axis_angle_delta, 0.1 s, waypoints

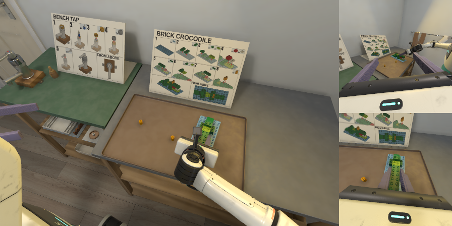R 573 -136 72, 78 3 -63, 4 -100 0, 30. L 288 335 264, 66 -75 -7, -71 -65 29, 128. Base. Camera 206 -178 692, 54 27 -80, 44 -90 -1

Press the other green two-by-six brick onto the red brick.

right position: 0.0 0.0 -0.1; rotation: -0.10 0.99 0.11 0.1; gripper: 4.1
left position: 0.0 0.0 0.0
base: 0.0 0.0 0.0
